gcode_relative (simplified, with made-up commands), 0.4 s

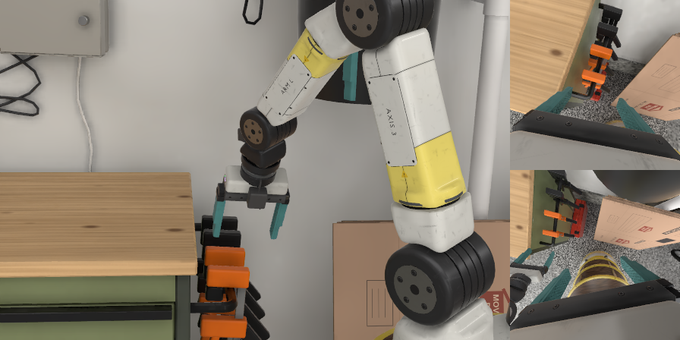R 510 -58 1276, 0 0 -100, 0 -100 0, 110. L 547 206 1024, 44 -12 -89, -38 -92 -7, 99. Camera -753 1002 1566, 82 -51 -27, -52 -85 3

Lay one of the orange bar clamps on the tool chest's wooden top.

T1 G91 G1 X0.2 Y0.4 Z-0.1
T2 G91 G1 X31.6 Y-8.4 Z-56.5 A-0.5 B-1.8 C-3.0 S99.0
